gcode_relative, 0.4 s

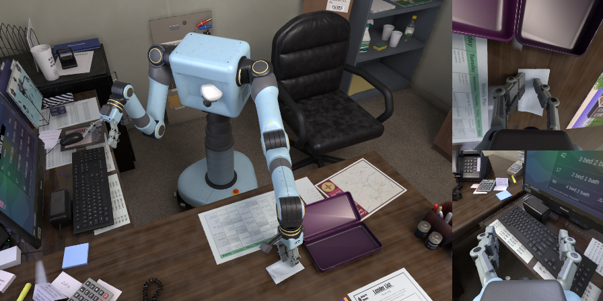R 564 -240 165, 87 0 -50, 0 -100 1, 104. L 664 562 9, 9 13 -99, 58 80 16, 23. Camera 1236 616 999, -67 -31 -68, -40 92 -2

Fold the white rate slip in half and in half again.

T1 G91 G1 X-0.1 Y-0.1 Z0.0
T2 G91 G1 X-15.9 Y-17.4 Z-2.3 A-5.6 B3.9 C-5.6 S22.1
